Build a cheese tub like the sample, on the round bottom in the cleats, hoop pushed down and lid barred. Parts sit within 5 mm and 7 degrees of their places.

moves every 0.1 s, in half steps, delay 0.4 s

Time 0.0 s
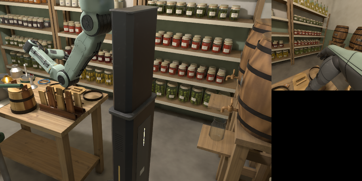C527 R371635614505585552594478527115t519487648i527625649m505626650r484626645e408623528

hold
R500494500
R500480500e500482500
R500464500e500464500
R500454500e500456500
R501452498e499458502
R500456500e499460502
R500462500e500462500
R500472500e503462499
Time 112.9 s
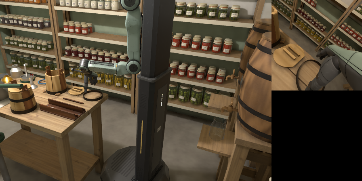C527 R415689630494600502524500597115t520487647i531624650m508625650r487548580e501627592

Rt500494498i499510496m500505498r500500504
Rt500483492i498518491m499514492r498508527
Rt501475485i497527482m498524484r496546553
Rt500478483i498524480m498524481r497588543
Rt500486488i499514486m498512488r499591516
Rt498493492i500507491m499507492r500562490
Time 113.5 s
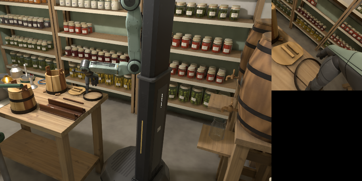C527 R417690630495600501524500597115t520486647i530625649m508627649r487548581e502627591

Rr501526489
Rt500499498r500511493
R500506500t501503501i500497503m500498503r500501500
R502520502t501502501i500498501m500499500
R505536503500500498500t500501500i500500501m500500501r500500501
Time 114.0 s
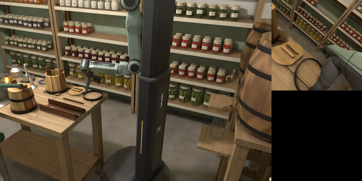C527 R416690630495600501524500597115t519457628i528654628m505653629r483646629e502627591

R507550505t500501500i499500500m500499500r500499501
R507552505t500506504i499496502m500497502
R504546501t500502502i500498502m500498502
R500536500t500504503i500497502m500499501r500496504
R500524500t500499499i500502499m500501500r500499501
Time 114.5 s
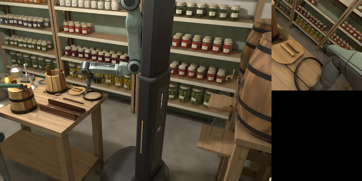C527 R417694630495600501524500597115t520458627i528653628m505654628r484654625e502627591

R500514500t500502503i500498502m500497503r500497503
Rt500505506i500495505m500493506r500495505
R500500500500498500500t500510508i500491509m500490509r500491508
Rt500511508i500489509m500489509r500489508
Rt500506505i500489509m500489509r500489508
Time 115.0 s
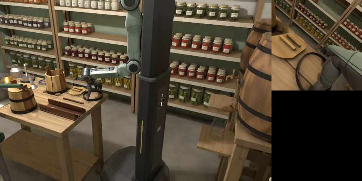C527 R418705631496600501524500597115t519462630i527651630m505652630r484651628e500627592

Rt500497499i500495503m500498500r500495504
Rt500505501i500494502m500497499
Rt500517507i500490502m500496499
Rt501525510i499488503m500494501
R500498500t501522509m500493502
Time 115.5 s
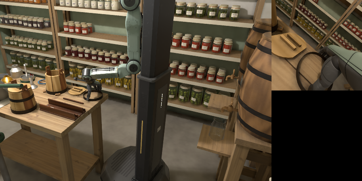C527 R418706631495600501523500597115t519469638i527642639m505642641r484639638e500627591

R500494500t500527509i499482508m500488505r500496502
R500488500r500494503
R500476500m500487504r500493502
R500470500r501494502
R500470500
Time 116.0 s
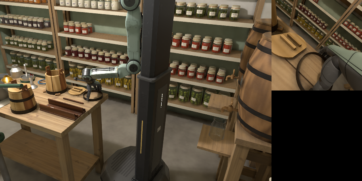C527 R418706631495600501523500597115t520471639i527640639m505641639r484638639e500627591

R500478500
R500488500t497527508m501489503
hold
R500500500
hold
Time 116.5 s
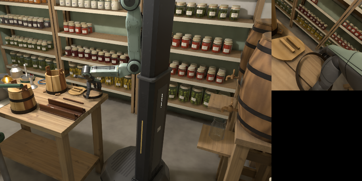C527 R418700631495600501523500597115t521471639i527639641m505640641r484635640e502627591

R500496500t496526508m501488503r501493502
R500484500
R500468500
R500452500
R500438500
R496430501i499483506
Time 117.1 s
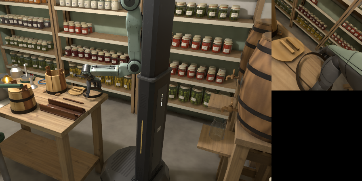C527 R418698631495600501523500597115t521472639i527640641m505641641r484636640e502627591

R487430505500500500500
R465432509500498502500
R448434515503496503500
R433436520503496505500
R425438522503494505500
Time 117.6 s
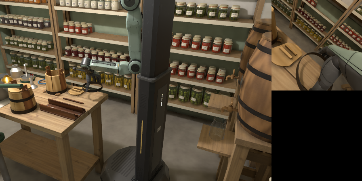C527 R418684631495600501523500597115t520472639i527640641m505641641r484636640e503627591

R421438523503494503500t496526508r501492503
R419440523503494503500
R419446523501494504500
R417454524501494504500i499484506r501491503
R413460525502494502500
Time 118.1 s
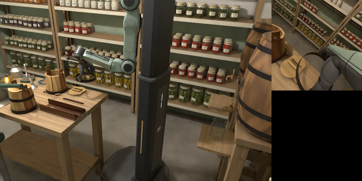C527 R403666635491600503520499598115t520472639i527640641m505641641r484636640e490627593

R411470525500494500500
R408480528500494498500
R404488529500494498500
R402494529499494496500
R404500529499496496500i499484505r501490503
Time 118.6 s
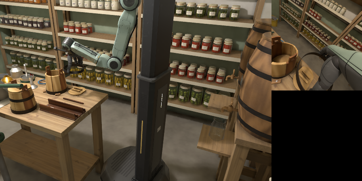C527 R380652642489599504514498599115t519472639i527640641m505641641r484636641e466624596

R408502528497496497500
R417504524497494497500
R438504517500496498500
R459502511500498498500
R483500506
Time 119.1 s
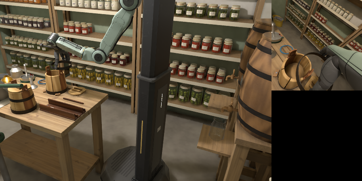C527 R353650650493600502509499600115t519472639i527640641m505641641r484636641e441613602

hold
R502500500
hold
Ri498485506m501488503r501489504
R498502500500496498500
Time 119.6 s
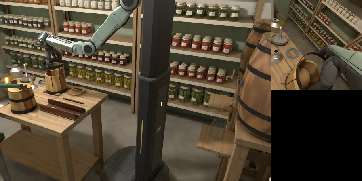C527 R338650654497600500506500600115t519472639i527640640m505641641r484636641e426602606

R496504501497492497500
R494504501497490495500i499485505r502488504
R494504501496490493500
R494504501494490493500
R494504501494488493500
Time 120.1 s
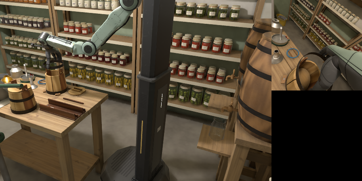C527 R338651654497600500505500600115t519472639i527640641m505641641r484636641e427602606

R494506501497488495500
R496506501497488497500
R500508500498486498500
R502508500500486500500
R504508499500488502500
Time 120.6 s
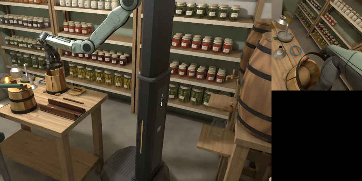C527 R337652654504600495495505600115t519472639i527640641m505641641r484636641e424600608

R503508497498490502500
R505508497
R507508496
R505512497
R502520500
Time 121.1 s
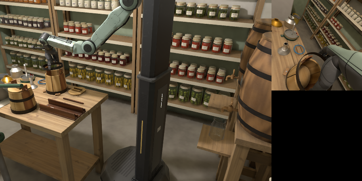C527 R337655654506600495483506598115t519472639i527640641m505641641r484636641e427601608

R500528500
R498534500
R498536500
R498534502
R498528502500500498500
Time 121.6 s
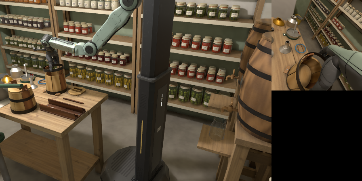C527 R338659654506600494480507598115t519472639i527640641m505641641r484636641e429603608

R498524500499500496500
R498518500496500493500
R498516500496500489500
R497512503496500489500t497526508i498486505m501489503r501487504
R498512500496500491500
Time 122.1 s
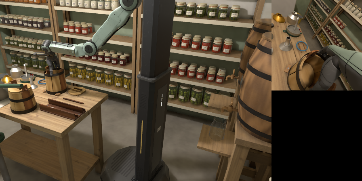C527 R338668654507600494480507598115t519472639i527640641m505641641r484636641e427602608

R500512500496500493500
R500512500
R500510500498500498500
R500506500500500498500
R500504500500500498500
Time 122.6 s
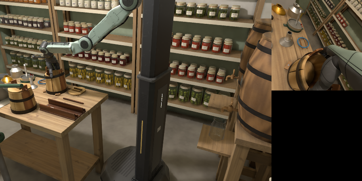C527 R337673654515598490481513597115t520472639i527640640m505641641r484635641e420595610

hold
hold
Rt497525508i499487505r502490503
Rt498511504i499494502m501495501r501494502
Rt499500500i499500500m500501500r499500500
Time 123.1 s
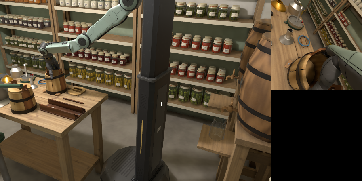C527 R337675654518598489482514597115t520472639i527640640m505641641r484635641e417591611

Ri500500499r500501500
Rt498499499i500500499m500500499r500500499
Rt498499499m500500499r501500499
Rt500497498i500501499m500501498r500501499
Rt501494497i500506496m500505496r500506496
Rt501494495i500508494m500507494r500507494
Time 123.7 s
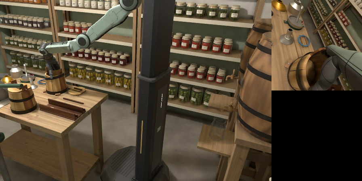C527 R337676654518598489482515597115t520471639i527642639m505643641r483637641e417591611

Ri500506495m500505495r500510491
Rr500506494
Rt500500499i500500499r500505495
hold
hold
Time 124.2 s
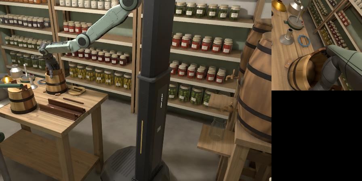C527 R337675654518598489482515597115t520465635i527646635m505647636r483642637e417591611

hold
R500494500500500502500
R500486500503500505500
R502480498504500509500
R505476497505500513500
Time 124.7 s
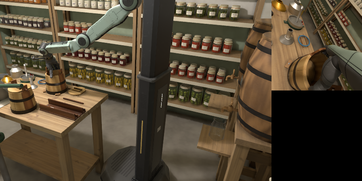C527 R337675654518598489482515597115t520463632i527648632m505649634r483649629e417591611

R506472499507500513500
R504468499507500513500
R504460499505500513500
R504454499504500511500
R502444500504500509500
